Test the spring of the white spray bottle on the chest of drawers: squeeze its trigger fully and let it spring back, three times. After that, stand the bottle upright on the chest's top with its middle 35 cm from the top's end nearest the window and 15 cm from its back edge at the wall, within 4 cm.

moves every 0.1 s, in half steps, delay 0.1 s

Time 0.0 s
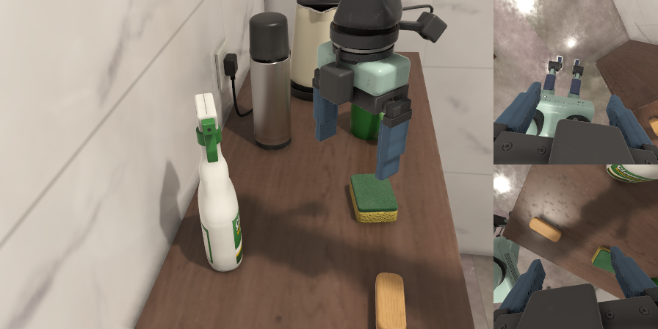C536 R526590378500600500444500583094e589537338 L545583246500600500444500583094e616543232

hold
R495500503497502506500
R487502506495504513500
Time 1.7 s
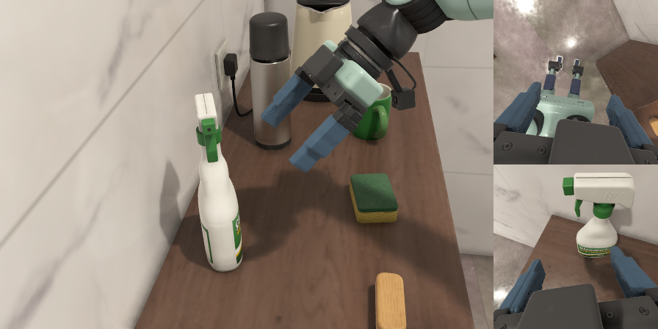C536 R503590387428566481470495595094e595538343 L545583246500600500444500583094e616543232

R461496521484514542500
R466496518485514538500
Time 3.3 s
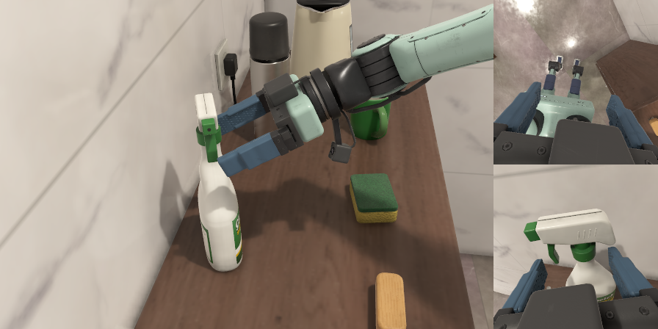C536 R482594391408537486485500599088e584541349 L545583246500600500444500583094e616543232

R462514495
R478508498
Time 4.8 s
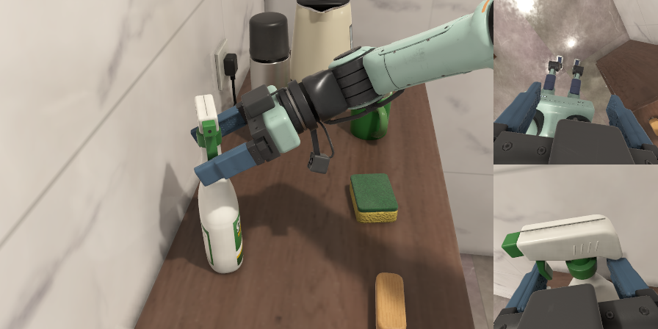C536 R475596390408537487486500599082e574543346 L545583246500600500444500583094e616543232

hold
hold
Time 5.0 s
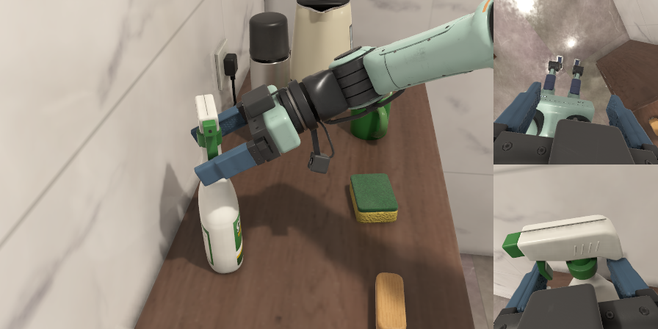C536 R475596390408537486485500599072e574543346 L545583246500600500444500583094e616543232

hold
R500500498500500500527
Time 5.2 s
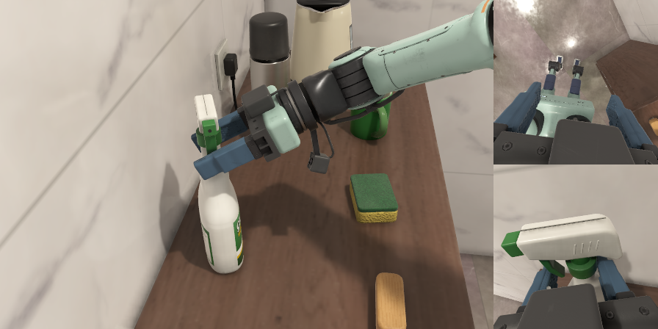C536 R475596390408537487486500599054e574543346 L545583246500600500444500583094e616543232

hold
hold
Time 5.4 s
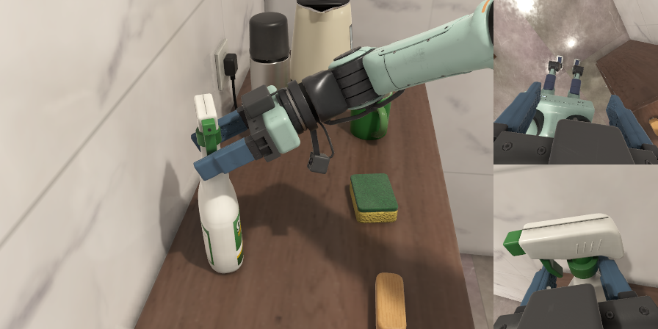C536 R475596390408537487486500599072e574543346 L545583246500600500444500583094e616543232

hold
R500500500498500500462
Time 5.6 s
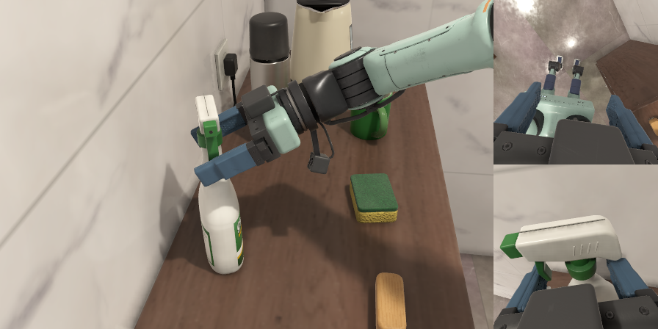C536 R475596390408537487486500599081e574543346 L545583246500600500444500583094e616543232

hold
hold
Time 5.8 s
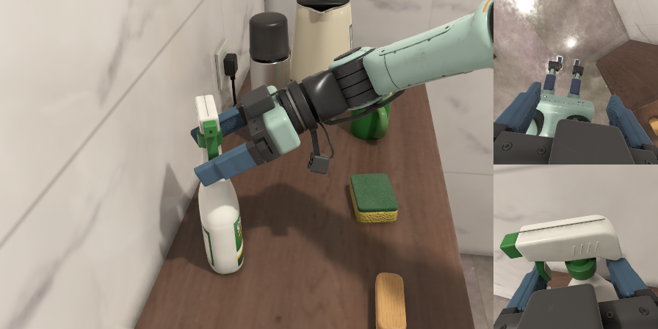C536 R475596389408537486485500599067e574543346 L545583246500600500444500583094e616543232

R500498500
R500498500500500500540
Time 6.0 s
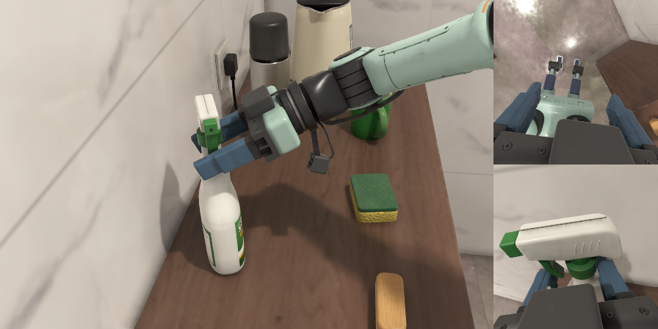C536 R475597390408537487486500599054e574543346 L545583246500600500444500583094e616543232

hold
hold
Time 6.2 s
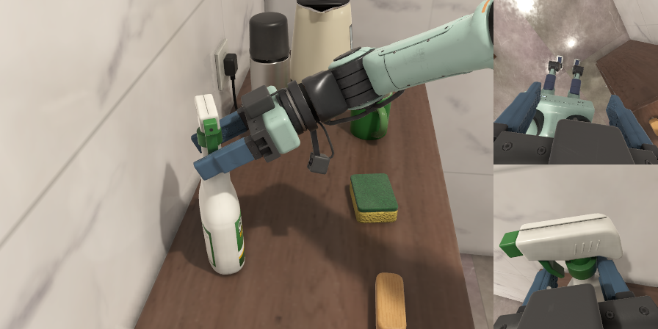C536 R475597390408537487486500599054e574543346 L545583246500600500444500583094e616543232

hold
hold
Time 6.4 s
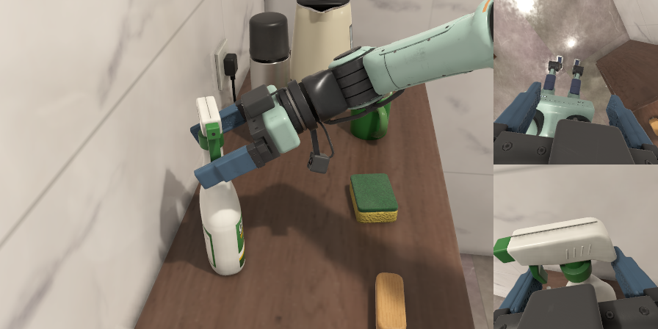C536 R475596390408537487486500599094e574543346 L545583246500600500444500583094e616543232

hold
R529490499
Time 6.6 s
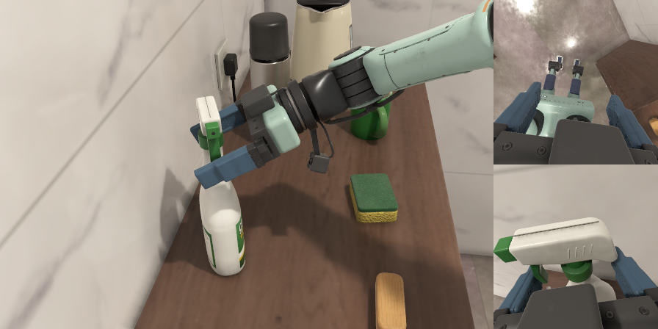C536 R475596390408537487486500599094e574543346 L545583246500600500444500583094e616543232

R553480500
R565476502
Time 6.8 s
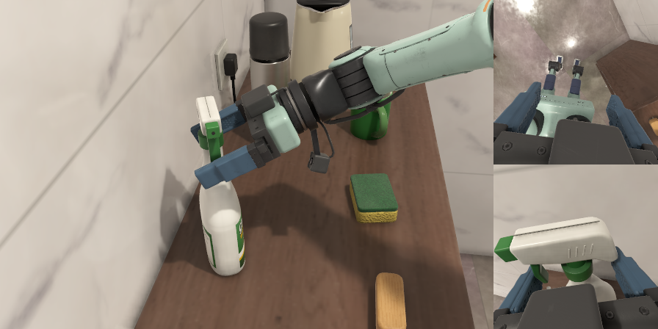C536 R476596390408538487486500599094e575543347 L545583246500600500444500583094e616543232

R556482505500500500460
R534494513500500500460
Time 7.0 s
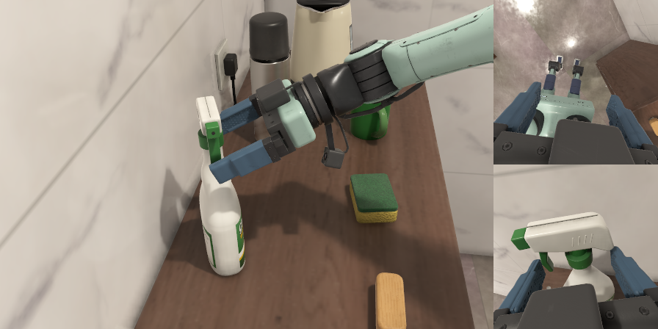C536 R482594390408537487486500599094e584541349 L545583246500600500444500583094e616543232

R513502519500500500460
R503506519500500500486
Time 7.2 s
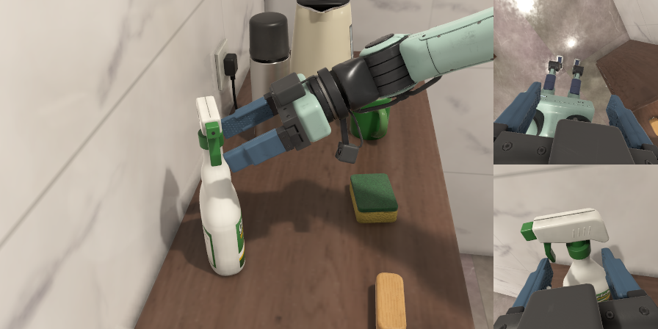C536 R486593391408537487486500599056e588541350 L545583246500600500444500583094e616543232

hold
R499500504
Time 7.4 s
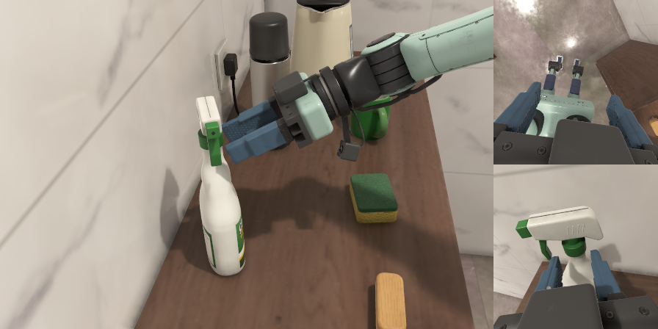C536 R486593392408537487486500599042e587541350 L545583246500600500444500583094e616543232

hold
hold
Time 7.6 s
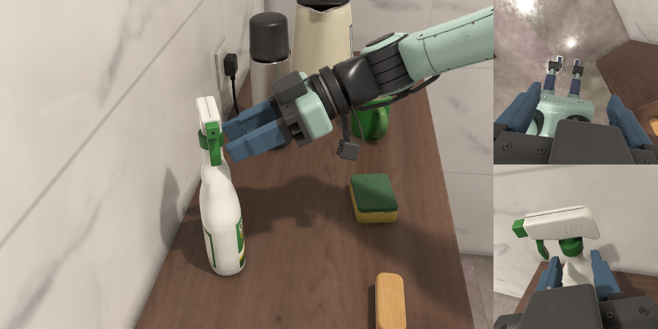C536 R486593393408537487486500599042e586541350 L545583246500600500444500583094e616543232

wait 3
R491506496
R479510492
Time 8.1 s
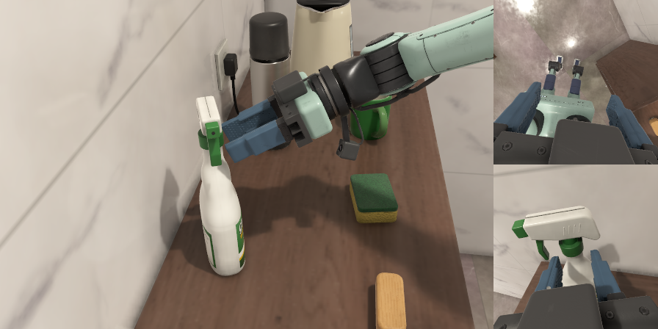C536 R486593393408537487486500599042e586541350 L545583246500600500444500583094e616543232

R465516489
R457518492
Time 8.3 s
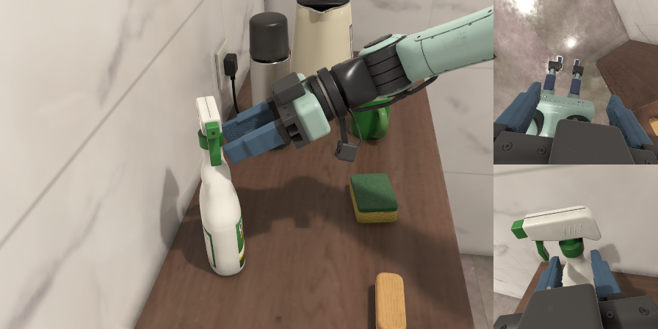C536 R485594392408537487486500599042e585541350 L545583246500600500444500583094e616543232

R461518493
R468512496
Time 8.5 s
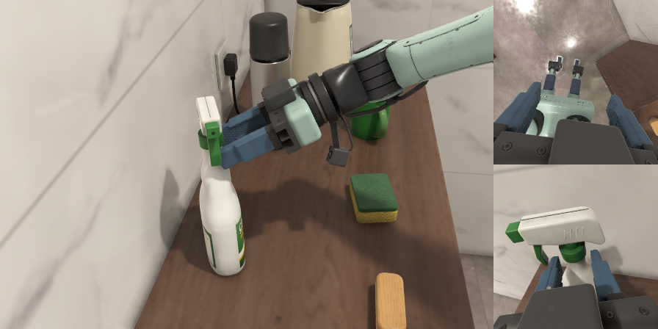C536 R481596392408537487486500599042e580542349 L545583246500600500444500583094e616543232

R482506499500500500500
hold
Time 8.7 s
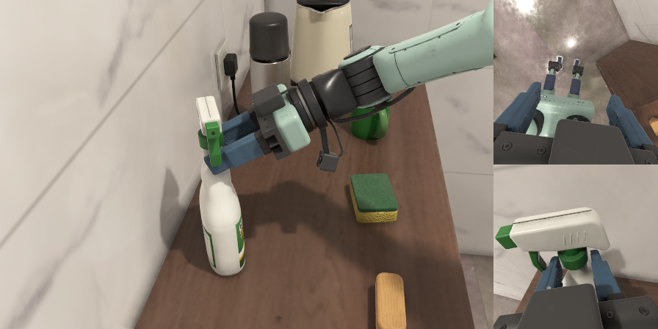C536 R478597391408537487486500599042e576543347 L545583246500600500444500583094e616543232

R498502500
R500502500500500500460
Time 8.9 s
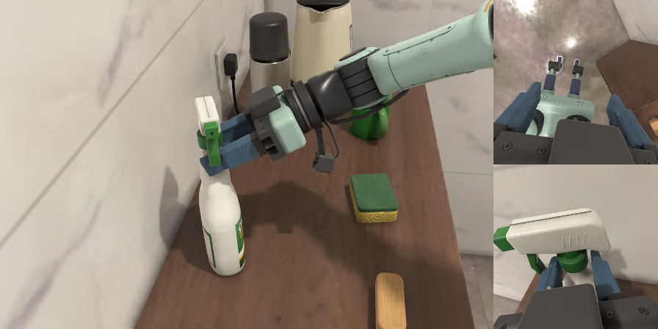C536 R477597391408537487486500599042e574543346 L545583246500600500444500583094e616543232

R500502500500500500460
R500500500500500498467
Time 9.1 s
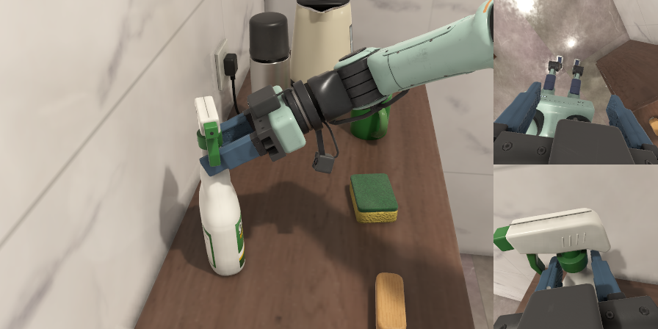C536 R477597391408537487486500599032e574543346 L545583246500600500444500583094e616543232

hold
hold
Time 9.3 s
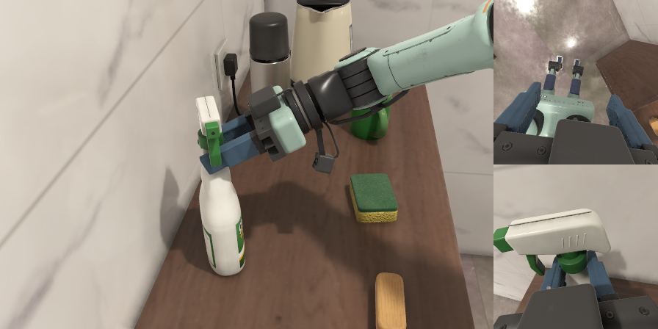C536 R477597391408537487486500599033e574543346 L545583246500600500444500583094e616543232

hold
hold
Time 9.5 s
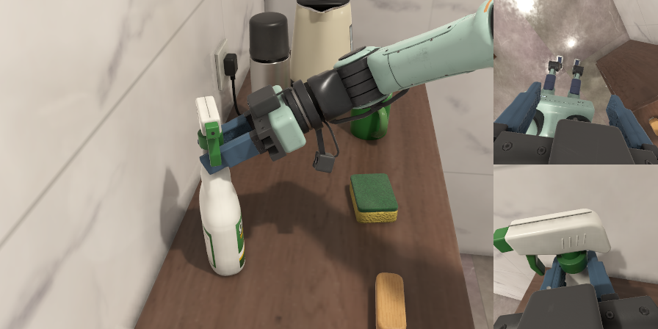C536 R477597391408538487486500599033e574543346 L545583246500600500444500583094e616543232

R498488500
R500476500
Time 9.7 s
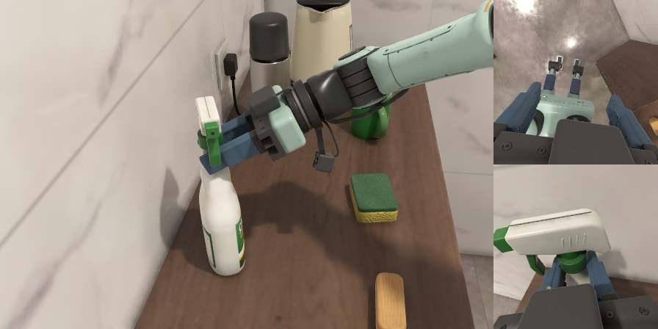C536 R477597391408538487486500599033e574543346 L545583246500600500444500583094e616543232

R503466505500500502500
R510460512
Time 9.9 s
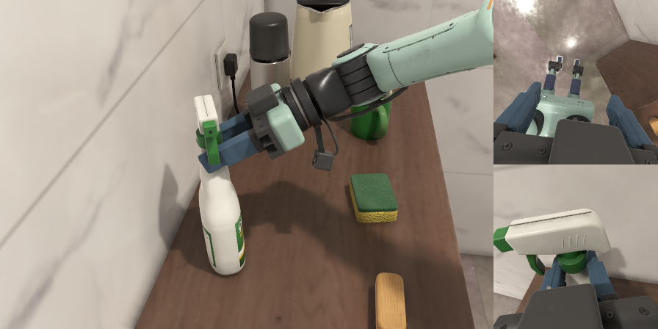C536 R477596391409539487486500599033e575543347 L545583246500600500444500583094e616543232

R518466524
R522476533
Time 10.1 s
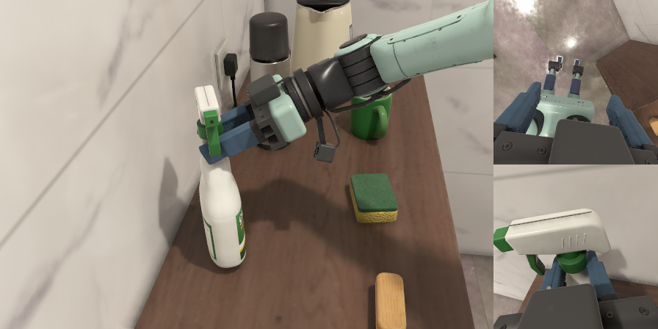C536 R478593392408538487486500599033e577542348 L545583246500600500444500583094e616543232

R530488548
R538494560e406526470
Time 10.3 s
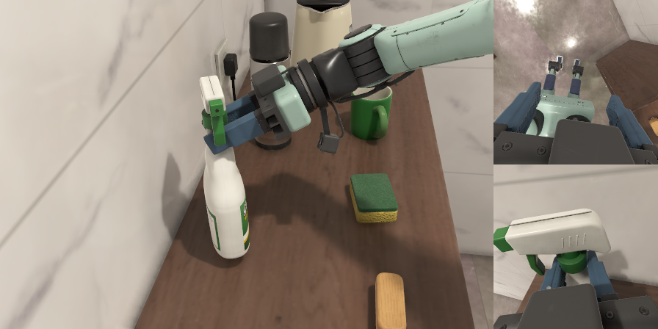C536 R480591395408538486486500599033e577542348 L545583246500600500444500583094e616543232

R545494572
R551494583
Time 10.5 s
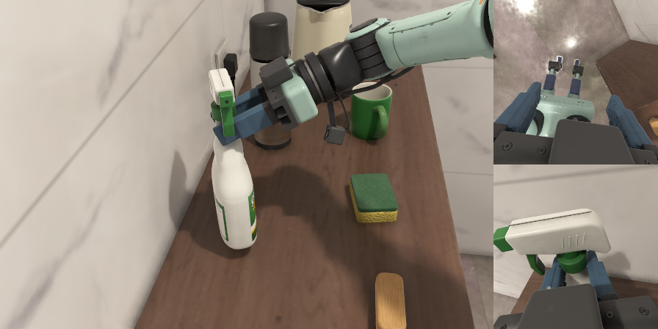C536 R483591400408538486485501599033e571544345 L545583246500600500444500583094e616543232

R556498590
R560500593
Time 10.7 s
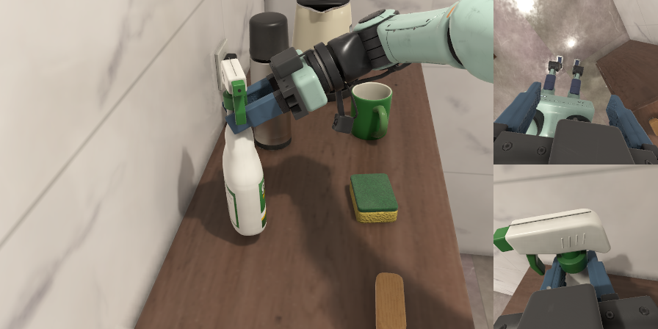C536 R487591407408538486485500599033e561548344 L545583246500600500444500583094e616543232

R557502586
R553500577
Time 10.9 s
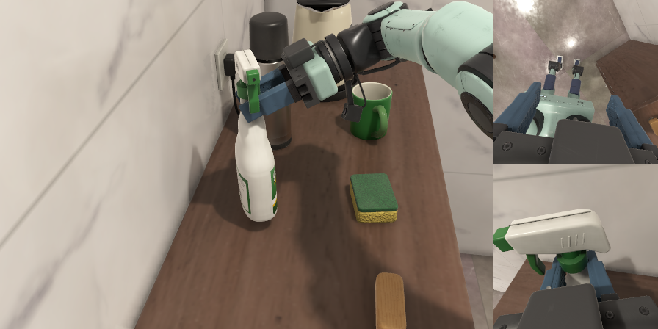C536 R492591415408538486485500599033e555554348 L545583246500600500444500583094e616543232

R543506563
R535512551
